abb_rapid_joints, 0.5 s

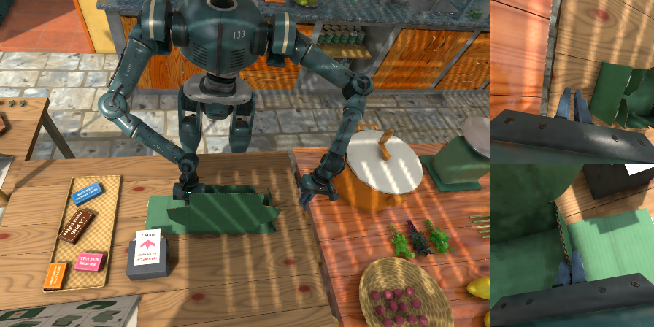R joints 62 22 -99 83 33 -59 80, 532 -70 22, 50 3 -86, 6 -100 0, 3. L joints 62 65 -84 89 86 -53 27, 489 354 90, 22 -23 -95, 8 -97 25, 8. Torso joints 486. Base. Camera 991 22 1023, -57 10 -81, 0 99 12
T_ROB_R: MoveAbsJ [61.7,21.9,-99.1,83.0,32.6,-58.9,79.6], vmax, fine, tool0;
T_ROB_R: g_MoveTo 2.7;
T_ROB_L: MoveAbsJ [61.7,65.2,-83.9,88.8,86.3,-53.4,27.5], vmax, fine, tool0;
T_ROB_L: g_MoveTo 8.4;
Set_torso [486.0];
Set_base [0.0,0.0,0.0];

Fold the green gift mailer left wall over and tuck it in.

T_ROB_R: MoveAbsJ [60.6,25.6,-97.8,84.0,34.0,-51.3,80.0], vmax, fine, tool0;
T_ROB_R: g_MoveTo 0.1;
T_ROB_L: MoveAbsJ [50.8,58.3,-82.7,83.0,102.1,-36.0,16.1], vmax, fine, tool0;
T_ROB_L: g_MoveTo 6.6;
Set_base [0.1,0.0,0.0];
